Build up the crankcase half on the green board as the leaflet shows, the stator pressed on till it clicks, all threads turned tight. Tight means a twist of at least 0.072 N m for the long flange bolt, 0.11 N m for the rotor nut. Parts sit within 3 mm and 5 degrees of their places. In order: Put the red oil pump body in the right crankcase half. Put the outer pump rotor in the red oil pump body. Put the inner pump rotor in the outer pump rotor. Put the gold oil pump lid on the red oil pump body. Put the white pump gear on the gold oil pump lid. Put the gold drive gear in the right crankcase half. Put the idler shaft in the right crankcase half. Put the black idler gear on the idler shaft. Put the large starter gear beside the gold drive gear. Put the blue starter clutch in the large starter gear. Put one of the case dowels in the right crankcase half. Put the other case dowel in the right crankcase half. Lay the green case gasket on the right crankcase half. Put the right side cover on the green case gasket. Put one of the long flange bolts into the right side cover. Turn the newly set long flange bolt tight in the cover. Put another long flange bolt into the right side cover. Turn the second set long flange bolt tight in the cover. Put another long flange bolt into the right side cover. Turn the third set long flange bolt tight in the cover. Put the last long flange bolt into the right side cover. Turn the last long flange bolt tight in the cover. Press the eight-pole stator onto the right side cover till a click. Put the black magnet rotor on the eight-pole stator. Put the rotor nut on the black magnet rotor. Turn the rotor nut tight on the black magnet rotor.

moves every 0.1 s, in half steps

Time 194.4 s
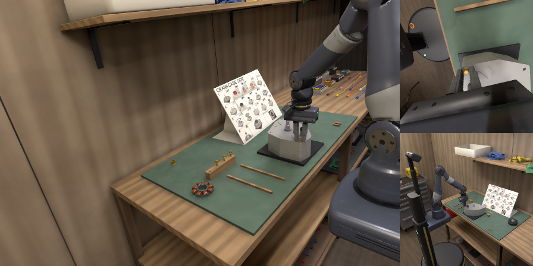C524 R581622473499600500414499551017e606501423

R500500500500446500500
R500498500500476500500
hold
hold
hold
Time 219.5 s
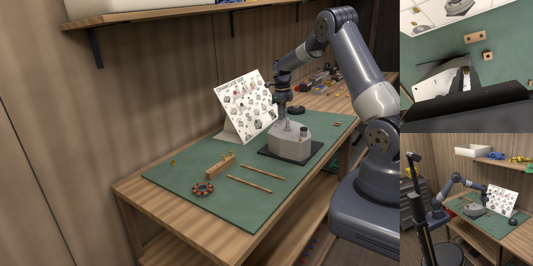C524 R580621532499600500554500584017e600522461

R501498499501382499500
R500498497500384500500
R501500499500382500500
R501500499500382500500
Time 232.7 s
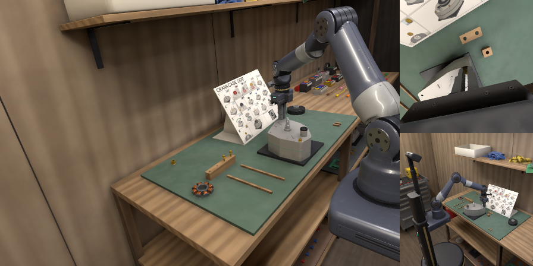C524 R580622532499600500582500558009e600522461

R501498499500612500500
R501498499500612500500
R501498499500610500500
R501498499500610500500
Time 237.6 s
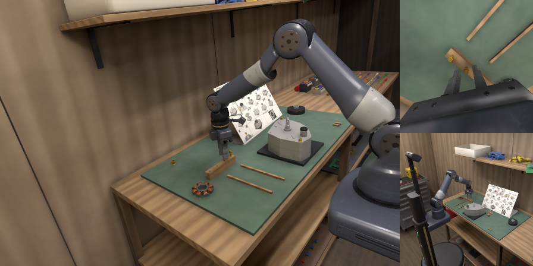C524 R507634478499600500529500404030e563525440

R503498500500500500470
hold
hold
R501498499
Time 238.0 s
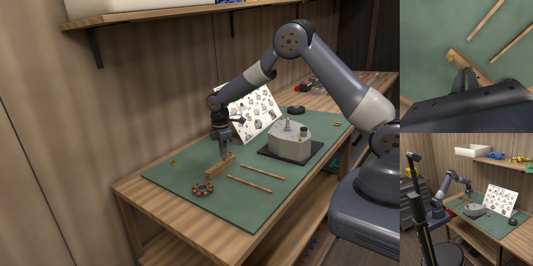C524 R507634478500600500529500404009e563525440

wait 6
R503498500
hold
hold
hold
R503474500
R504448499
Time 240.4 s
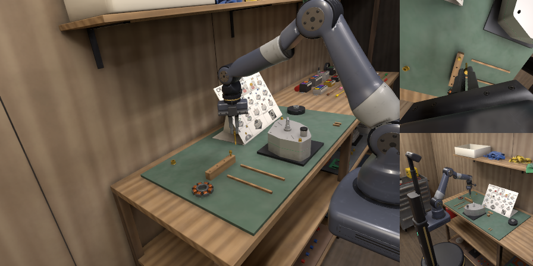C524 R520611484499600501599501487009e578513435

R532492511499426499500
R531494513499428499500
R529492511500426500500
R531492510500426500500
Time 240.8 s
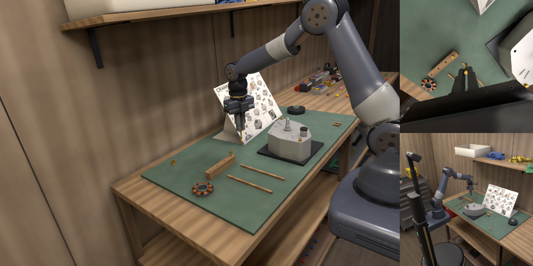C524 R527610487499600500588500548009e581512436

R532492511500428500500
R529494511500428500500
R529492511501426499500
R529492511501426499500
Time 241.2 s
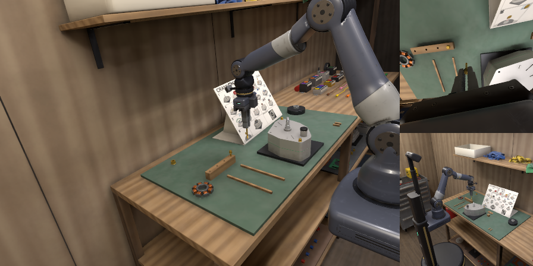C524 R534608489500600500549500587009e585510436

R531492510500426500500
R532494511500426500500
R529494511500428500500
R531492513500428500500
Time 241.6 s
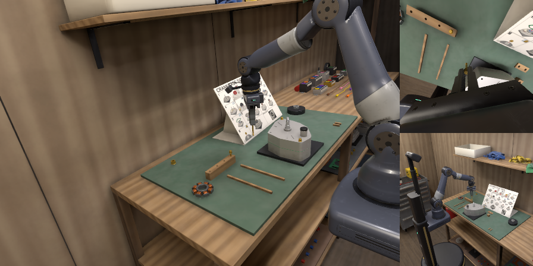C524 R540607492499600501495499600009e588509435

R531492510500428500500
R531494510501426499500
R529492511501424499500
R529492511500428500500
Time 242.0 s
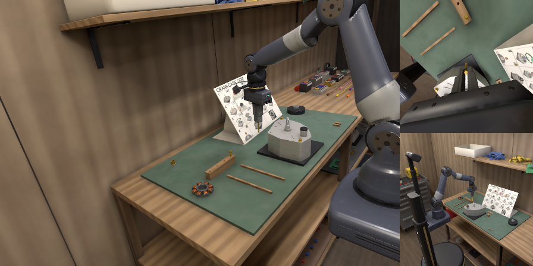C524 R546606494500600501449499586009e591508435

R532492511500426500500
R532494511500426500500
R531494510500426500500
R529492511501426499500
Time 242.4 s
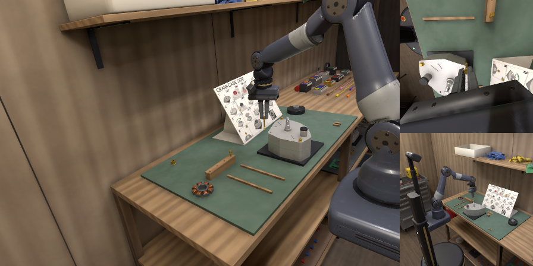C524 R553605497499600500408499539009e595507435

R529492511501428499500
R528498510500430500500
R524510508500444500500
R515520505500464500500
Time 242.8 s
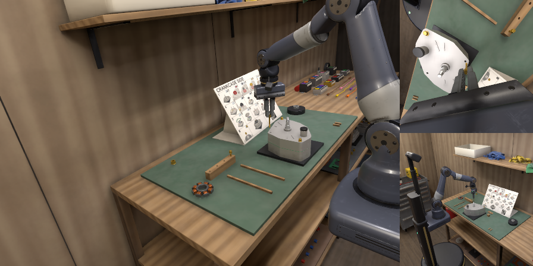C524 R559605499499600501401499490009e597506435

R507516502500482500500
R503504500500494500500
hold
hold
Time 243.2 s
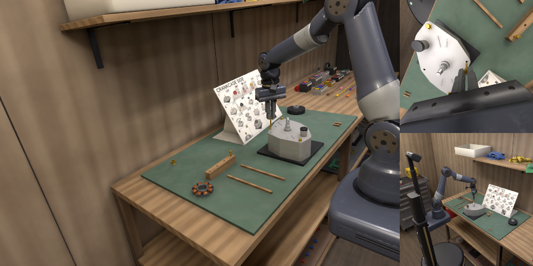C524 R559607500499600501402499481009e597507436

R500508500
R500516500
R500518500
R500516500
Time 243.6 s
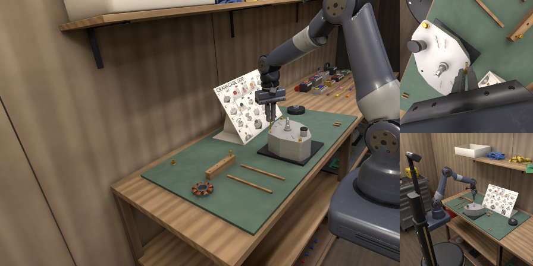C524 R559610500499600501402499482009e596507438

R501510499
hold
hold
hold
R501516499
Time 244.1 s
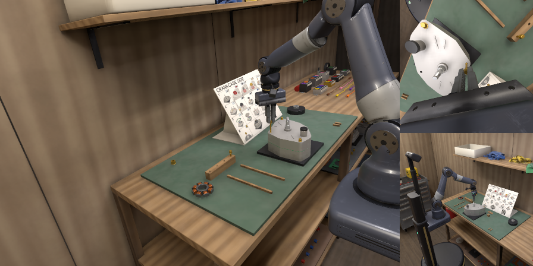C524 R559611500499600501402499482009e596508438

R500534500
R501536501
R501528499
R501516499
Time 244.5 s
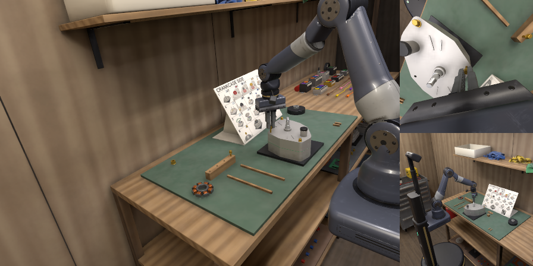C524 R559618500499600501402499482009e594510441

R501510499
R500508500
R500506500
R501506499
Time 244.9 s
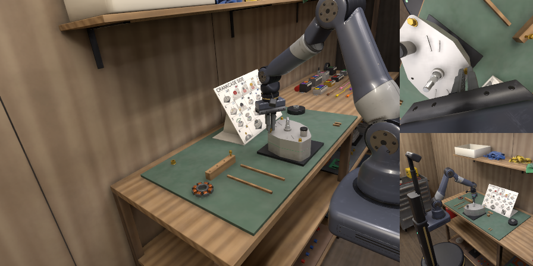C524 R559620500499600501402500482009e593510442

R501506499500502500500
R503502500500516500500
R503500500500536500500
R503500500500568500500
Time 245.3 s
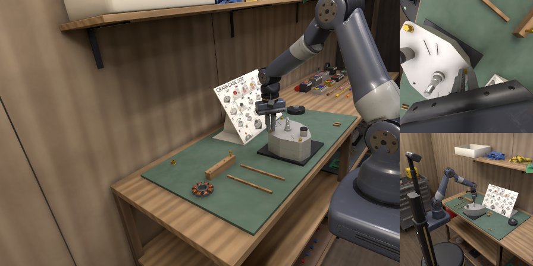C524 R559621500499600501400499490009e593511443

R503500500500596500500
R503500500500608500500
R503500500500608500500
R503500500500610500500
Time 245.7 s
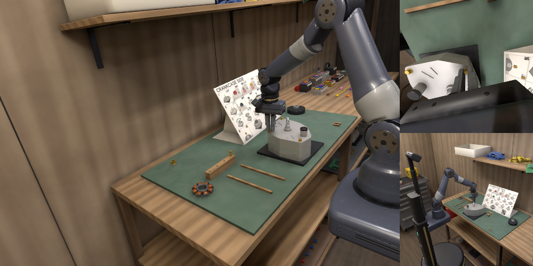C524 R559621500500600501425499566009e593511443

R503500500501610501500
R503500500501612501500
R503500500500610500500
R503500500500610500500
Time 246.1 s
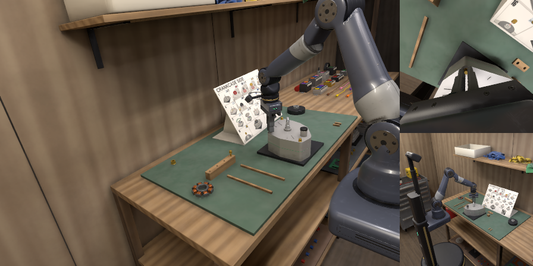C524 R559621500500600501498499600009e593511443

R503500500500610500500
R503500500499610501500
R503500500501610501500
R503500500500612500500
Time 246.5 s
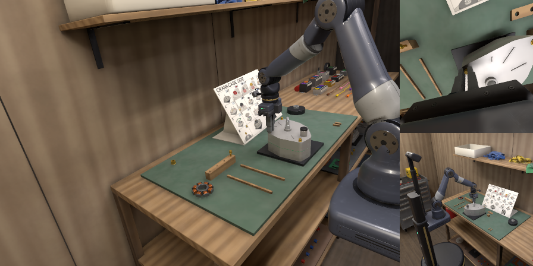C524 R559621500499600501566500575009e593511443

R503500500500608500500
R503500500501610501500
R503500500501612501500
R501500499500610500500
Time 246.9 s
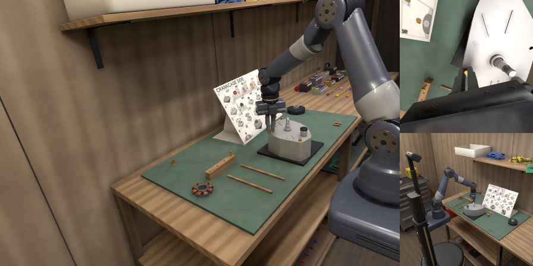C524 R559621500500600501600501491009e593511443

R501500499500610500500
R501500499501610501500
R501500499501608501500
R501500499499610501500
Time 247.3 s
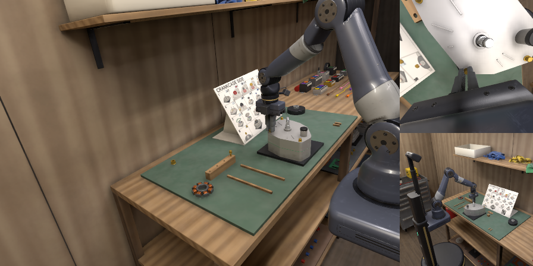C524 R559621500500600501561501421009e593511443

R501500499499610501500
R503500500501610501500
R503500500501612501500
R501500499500610500500
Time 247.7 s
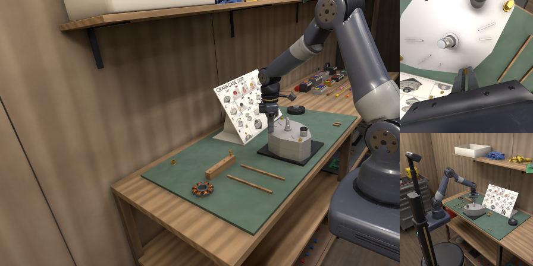C524 R559621500500600501492501400009e593511443

R500500500500606500500
R501500501500580500500
R501500501500548500510
R501500501501508501508
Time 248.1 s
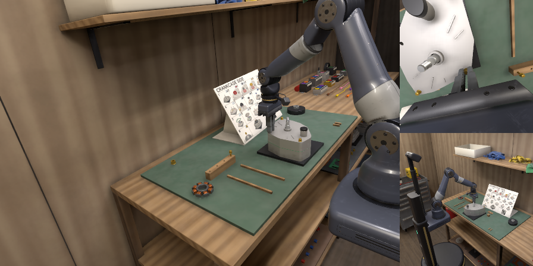C524 R559621500500600500429500430011e593511443

R501500499500470500500
R501498499500430500500
R500498500500398500500
R501498499500384500500
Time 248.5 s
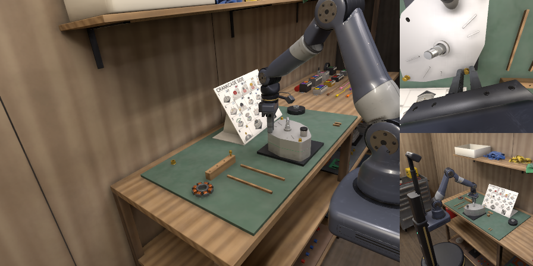C524 R559621500499600501459500409017e593511443

R501500499500382500500
R501498499500380500500
R501498499500382500500
R500498500500384500500
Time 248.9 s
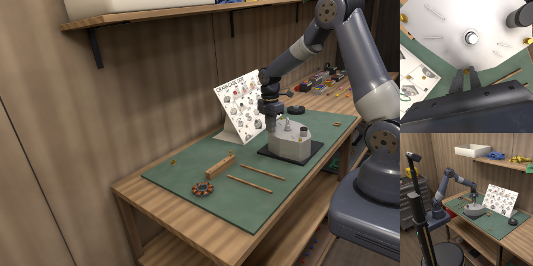C524 R559621500499600500555501416017e593511443

R500500500500380500500
R501500499500380500500
R501498499500382500500
R503498500500380500500
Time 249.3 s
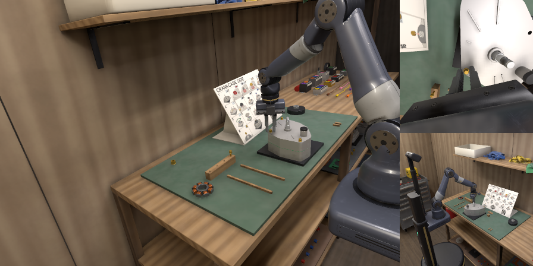C524 R559621500499600500600501491017e593511443

R503498500500382500500
R501500499500382500500
R500500500501382499500
R501500499501382499500
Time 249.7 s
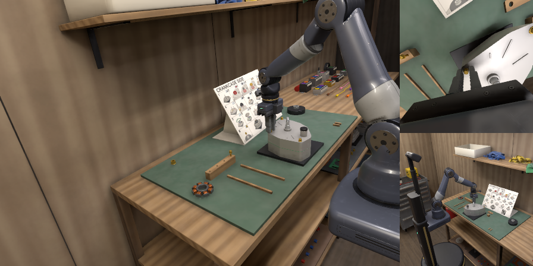C524 R559621500499600500577500564017e593511443

R501498499500382500500
R501498499500380500500
R500498500500380500500
R500498500500382500500
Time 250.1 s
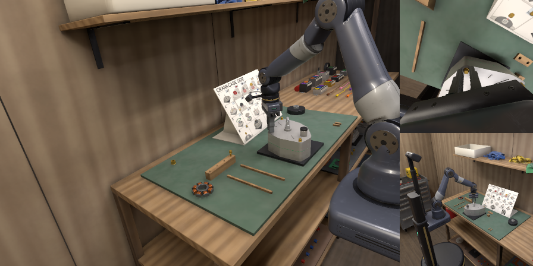C524 R559621500499600500487499599017e593511443

R501498499500382500500
R501500499500382500500
R501500499500386500500
R501500499500416500500
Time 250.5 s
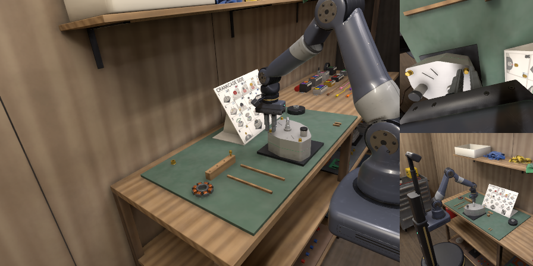C524 R559621500499600500415499552017e593511443

R501498499500448500500
R501498499500476500500
R500498500500492500500
hold
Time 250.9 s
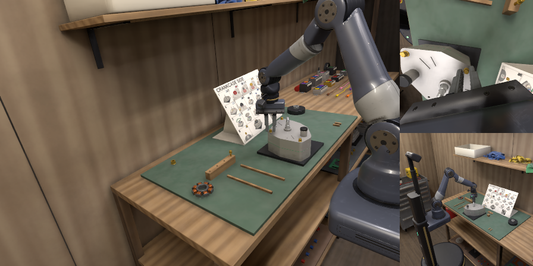C524 R559621500500600500405500530017e593511443

hold
hold
hold
R501500499500518500483
R501500499500540500500
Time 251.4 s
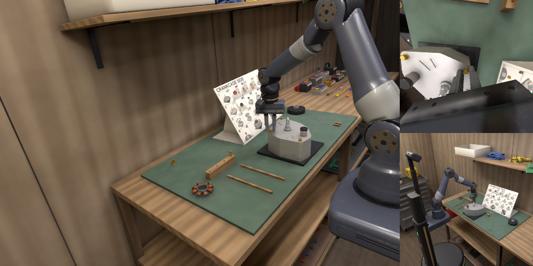C524 R559621500500600500408500539011e593511443

R503500500500572500500
R503498500500602500500
R501498499500616500500
R501498499501616499500
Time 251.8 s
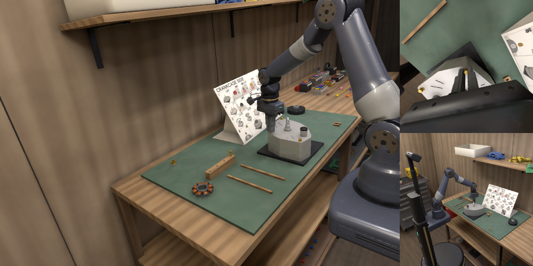C524 R559621500499600500450500587009e593511443

R501498499500618500500
R501498499500620500500
R501498499500620500500
R503498500500618500500
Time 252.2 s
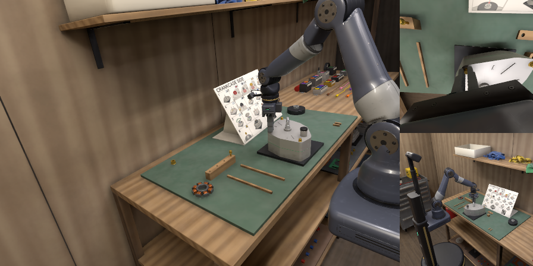C524 R559621500500600500547500588009e593511443

R503498500500616500500
R503498500500618500500
R501498499500618500500
R501498499500618500500
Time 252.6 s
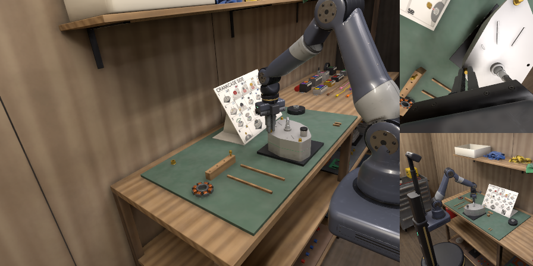C524 R559621500500600500596500529009e593511443

R501498499500618500500
R501498499500616500500
R503498500500618500500
R503498500500620500500
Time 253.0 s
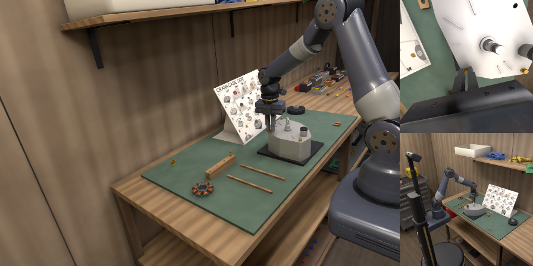C524 R559621500499600500576500435009e593511443

R503498500500620500500
R501498499500616500500
R501498499500618500500
R501498499500618500500
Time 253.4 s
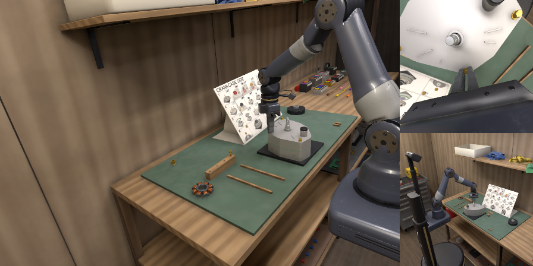C524 R559621500499600500496500400009e593511443

R503498500500618500500
R503498500500612500500
R503498500500586500500
R501498499500550500510
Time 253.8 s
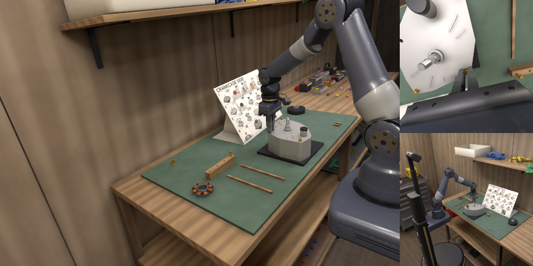C524 R559621500499600500434500425009e593511443

R501498499500508500508
R501498499500470500500
R503498500500430500500
R503498500500398500500
